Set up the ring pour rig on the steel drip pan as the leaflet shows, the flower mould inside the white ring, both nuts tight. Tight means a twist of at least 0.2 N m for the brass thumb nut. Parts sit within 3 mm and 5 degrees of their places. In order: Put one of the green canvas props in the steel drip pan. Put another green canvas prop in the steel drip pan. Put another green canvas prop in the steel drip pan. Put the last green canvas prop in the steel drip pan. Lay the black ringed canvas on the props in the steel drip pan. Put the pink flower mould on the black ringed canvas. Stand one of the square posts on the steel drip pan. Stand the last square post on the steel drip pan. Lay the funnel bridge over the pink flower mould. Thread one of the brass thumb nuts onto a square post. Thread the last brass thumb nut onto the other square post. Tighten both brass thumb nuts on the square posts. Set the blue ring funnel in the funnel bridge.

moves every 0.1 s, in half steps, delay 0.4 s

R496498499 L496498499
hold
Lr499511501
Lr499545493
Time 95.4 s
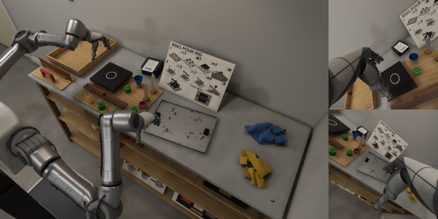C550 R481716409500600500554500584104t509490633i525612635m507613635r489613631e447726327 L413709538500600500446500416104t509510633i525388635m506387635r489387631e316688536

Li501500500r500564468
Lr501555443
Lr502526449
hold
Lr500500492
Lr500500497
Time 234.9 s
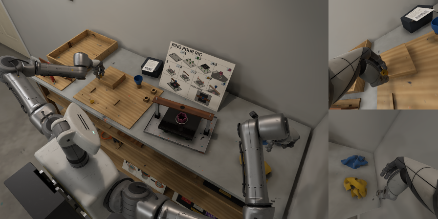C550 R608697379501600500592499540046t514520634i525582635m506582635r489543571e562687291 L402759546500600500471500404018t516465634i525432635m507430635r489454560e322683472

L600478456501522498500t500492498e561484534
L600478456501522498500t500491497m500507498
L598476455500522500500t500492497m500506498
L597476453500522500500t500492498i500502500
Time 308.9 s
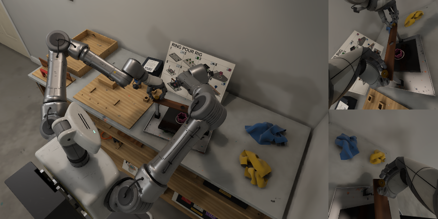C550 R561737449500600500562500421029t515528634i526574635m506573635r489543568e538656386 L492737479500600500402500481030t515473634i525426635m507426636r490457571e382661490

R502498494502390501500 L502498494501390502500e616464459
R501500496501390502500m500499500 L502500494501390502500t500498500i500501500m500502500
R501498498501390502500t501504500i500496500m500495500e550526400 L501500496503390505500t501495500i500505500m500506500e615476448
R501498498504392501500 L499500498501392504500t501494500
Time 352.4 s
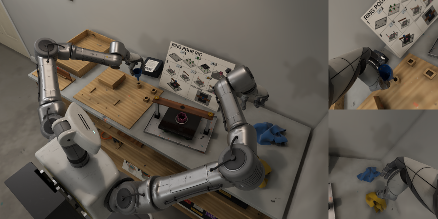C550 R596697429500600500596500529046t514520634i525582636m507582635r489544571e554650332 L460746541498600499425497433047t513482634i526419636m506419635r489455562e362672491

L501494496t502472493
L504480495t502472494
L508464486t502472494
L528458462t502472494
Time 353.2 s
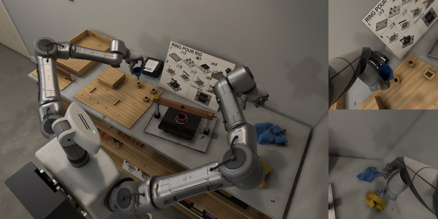C550 R596697429500600500596500529046t514520634i525582636m507582635r489544571e554650332 L461743540497600499425497433047t513482634i526419636m507419635r489453560e362670490

L568468417t501473494e557476498
L568468417501502498500t501473494e562474495
L566468417t501473494e565474492
L566468417t501473494e568474488
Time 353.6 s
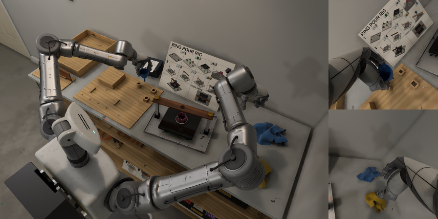C550 R596697429500600500596500529046t514520634i525582636m507582635r489544571e554650332 L474735525497600500425498434047t513482634i526419636m507419635r489453560e370665490

L568468417501502498500t501473494e571474485
L568468417t501473494e575474480
L566468417t501473494e576474476
L565468419t501473494e577476472
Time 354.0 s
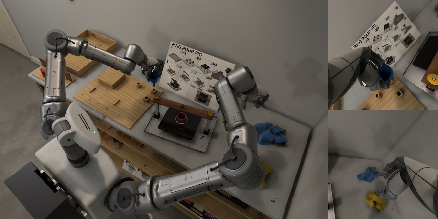C550 R596697429500600500596500529046t514520634i525582636m507582635r489544571e554649332 L489728508498600500425499434047t513482634i526419636m507419635r489453560e382659488

L565468419501502498500t501473494e578476468
L565468419t501473494
L563470418t501473494
L557488427502500499500t501473494
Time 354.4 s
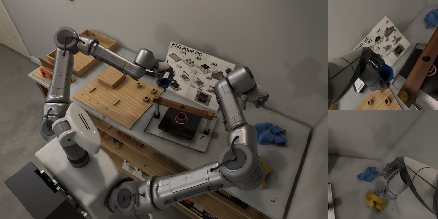C550 R596697429500600500596500529046t514520634i525582636m507582635r489544571e554650332 L504722490498600501424499435047t513482634i526419636m507419635r489453560e397653484

L546510441t501473494
L526526466t501473494e541510487
L507530490499502498500t501473494e521512500
L496520499t501473494
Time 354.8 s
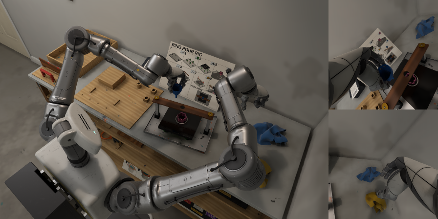C550 R596697429500600500596500529046t514520634i525582636m507582635r489544571e554649332 L519715472499600501424500435047t513482634i526419636m507419635r489453560e413647476

Lt501473494
Lt501473494
Lt501473494
L498498499t501473494
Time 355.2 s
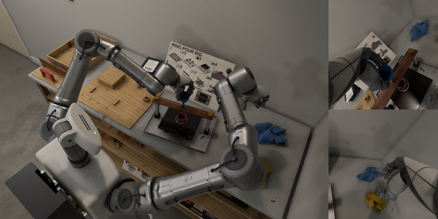C550 R596697429500600500596500529046t514520634i525582636m507582635r489544571e554650332 L527720464499600502423501436047t513482634i526419636m507419635r489453560e422648473

Lt501473494
Lt501473494
Lt501473494
L494498500t501473494
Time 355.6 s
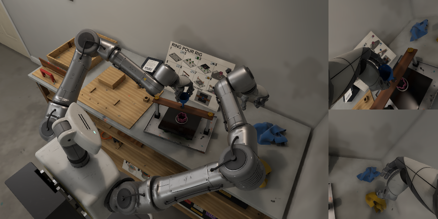C550 R596697429500600500596500529046t514520634i525582636m507582635r489544571e554649332 L526721464500600502423501436047t513482634i526419636m507419635r489453560e422648473

L493498502t500473494
Lt500473494
Lt500473494
Lt500473494
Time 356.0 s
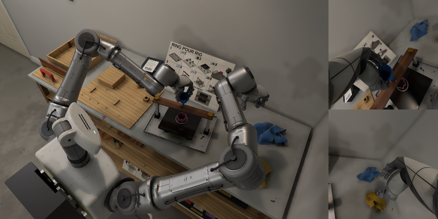C550 R596697429500600500596500529046t514520634i525582636m507582635r489544571e554649332 L526721464500600502423501436047t513482634i526419636m507419635r489453560e422648473

Lt500473494
L496498501498498501500t500473494
L497498503493500502500t500473494
L499500504489500503500t500473494
L498500506489500503500t500473494
L497502503491500502500t500473494
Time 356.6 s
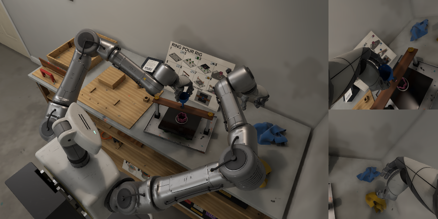C550 R596697429500600500596500529046t514520634i525582636m507582635r489544571e554649332 L526721464500600502423501436047t513482634i526419636m507419635r489453560e422648474

L498510501t500473494
L496518501t500473494
L496524501t500473494
L498530499t500473494
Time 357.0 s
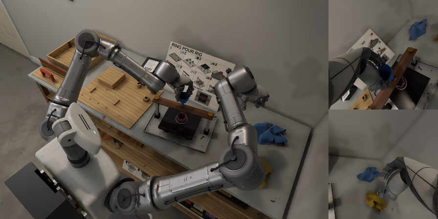C550 R596697429500600500596500529046t514520634i525582636m507582635r489544571e554649332 L526721465497600495423495436047t513482634i526419636m507419635r489453560e422650475

L498536499t500473494
L496536499t500473494
L496530499t500473494e511514505
L496522499t500473494e510510501
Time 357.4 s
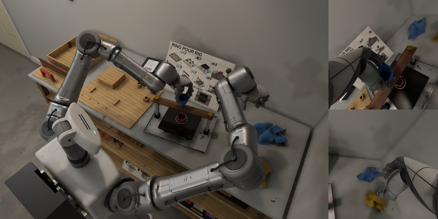C550 R596697429500600500596500529046t514520634i525582636m507582635r489544571e554649332 L526725465497600493423493436047t513482634i526419636m507419635r489453560e422652476

Lt500473494
Lt500473494
Lt500472493
Lt500472493
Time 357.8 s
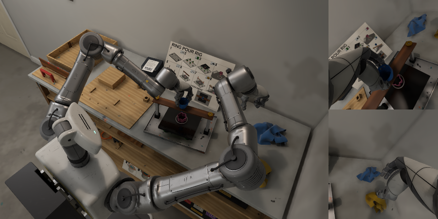C550 R596697429500600500596500529046t514520634i525582636m507582635r489544571e554649332 L526732465497600493423493436047t513482634i526419636m507419635r489453560e424655478

Lt500483497i499509498m500508498
Lt500497500i500502500m500501500
Lt500501500i500499500m500499500
hold
Lt500500499i500499500m500499500
Lt500501500i500499500m500499500
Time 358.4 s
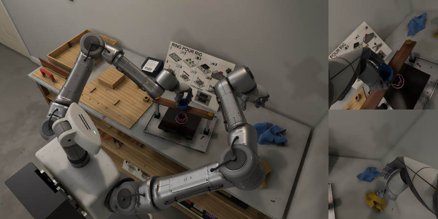C550 R596697429500600500596500529046t514520634i525582636m507582635r489544571e554650332 L526734465497600493423493436047t513482634i526419636m507419635r489453560e424656478

Lt499503500i500496500m500496500
Lt499506500i499492500m500491500r500502504
Li500493500m500493500r500503507
Lt500502500r500503507
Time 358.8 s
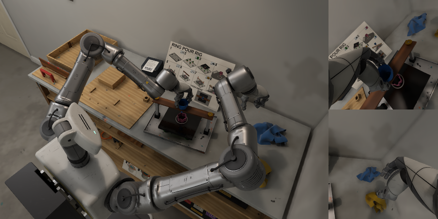C550 R596697429500600500596500529046t514520634i525582636m507582635r489544571e554650332 L526734465497600493423493436051t513484634i526417636m507417635r489453560e424656478

Lr500501506
Lr500500504
L496492499r500500503
L496474499
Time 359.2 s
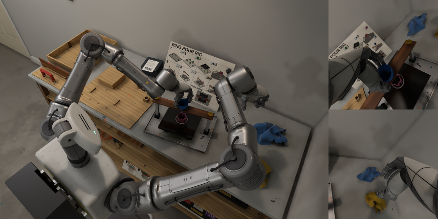C550 R596697429500600500596500529046t514520634i525582636m507582635r489544571e554650332 L526734465497600493423493436064t512490634i526410636m507410635r489456566e424656478

L487454496t500503500i500497500m500497500
L465440486
L439438474
L417448464e435460494
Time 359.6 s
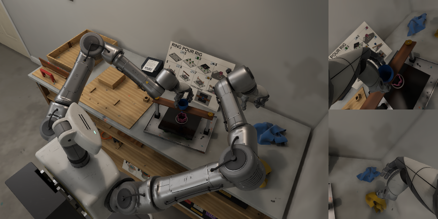C550 R596697429500600500596500529046t514520634i525582636m507582635r489544571e554650332 L526733465497600493423493436064t512489634i526409636m507410635r489457571e424655478

L405460460e429462494
L406466458e428470496
L419472464e439478495
L441482475
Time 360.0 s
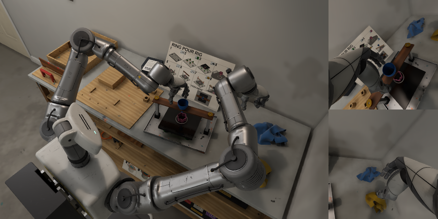C550 R596697429500600500596500529046t514520634i525582636m507582635r489544571e554650332 L517721461498600493423494436069t512492634i526406636m507407635r489457571e416649477

L463492485
hold
L494498498
hold
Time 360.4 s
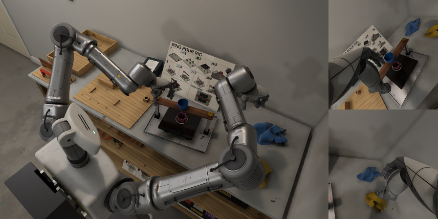C550 R596697429500600500596500529046t514520634i525582636m507582635r489544571e554650332 L499714453498600493423495436069t512492634i526406636m507407635r489457571e400642475

hold
hold
hold
hold
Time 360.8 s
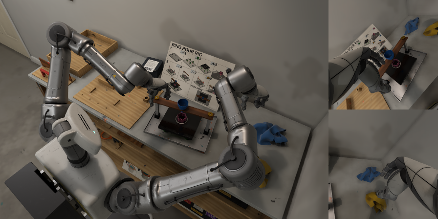C550 R596697429500600500596500529046t514520634i525582636m507582635r489544571e554650332 L496714452498600493423494436069t512492634i526406636m507407635r489457571e397641475

hold
hold
hold
hold
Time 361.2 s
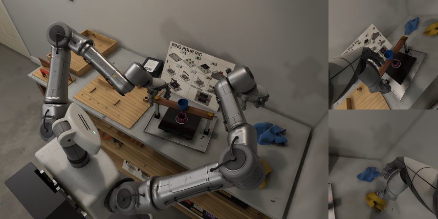C550 R596697429500600500596500529046t514520634i525582636m507582635r489544571e554650332 L496714452497600493423493436069t512492634i526406636m507407635r489457571e397641475

hold
hold
hold
hold
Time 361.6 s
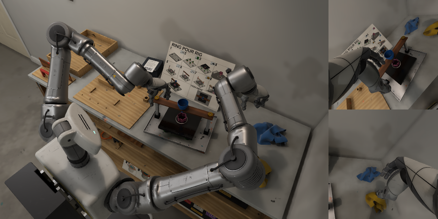C550 R596697429500600500596500529046t514520634i525582636m507582635r489544571e554650332 L496714452497600493423493436069t512492634i526406636m507407635r489457571e397641475

done
